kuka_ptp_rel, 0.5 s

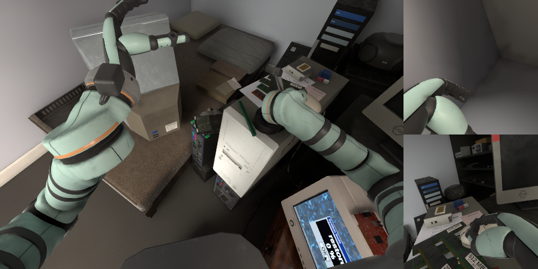R joints 28 49 -24 120 126 133 -82, 526 -368 927, 80 -7 -60, -13 -99 -6, 0, tips 27 66 79, 23 92 102, 5 34 53. L joints 47 13 -33 138 3 -81 141, 449 -19 1207, 51 -85 12, -81 -52 -27, 81, tips 13 10 103, 18 -89 104, 3 -89 105. Torso joints 227. Camera 144 -17 1339, 55 -13 -83, -19 -98 3

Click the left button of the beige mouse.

R: PTP_REL {A1 0.28, A2 0.31, A3 0.17, A4 0.27, A5 0.04, A6 0.61, A7 -0.54}
R: SET_index({index_x 1.0, index_y 0.5, index_z 0.1})
